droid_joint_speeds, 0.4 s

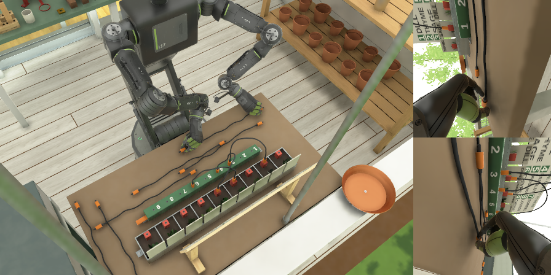R joints 79 5 -128 96 42 -108 88, 432 -141 821, 1 -79 -61, 100 0 1, 1, tips 15 36 124, 17 59 126, 7 45 63, -10 44 55, -22 42 50. L joints 74 37 -128 115 6 -98 72, 429 277 811, 21 76 -61, -97 26 0, 14, tips 14 -26 125, 15 -68 125, 7 -43 74, -10 -40 66, -21 -39 59. Torso joints 443. Base. Camera 1141 -536 2206, -43 31 -85, 55 83 3

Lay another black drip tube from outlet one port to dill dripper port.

[0.00, 0.00, 0.00, 0.00, 0.00, 0.00, 0.00, 1.00, 0.000, 0.000, 0.000, 0.000, 0.000, 0.000, 0.000, 0.000, 0.000, 0.000, 0.000, 0.000, 0.000, 0.000, 0.000, -0.03, 0.01, 0.02, -0.01, -0.02, 0.00, -0.02, 0.91, 0.001, -0.014, -0.002, 0.000, 0.012, 0.000, 0.000, 0.000, 0.000, 0.000, 0.000, 0.000, 0.000, 0.000, 0.000, 0.000, 0.000, 0.000, 0.000]
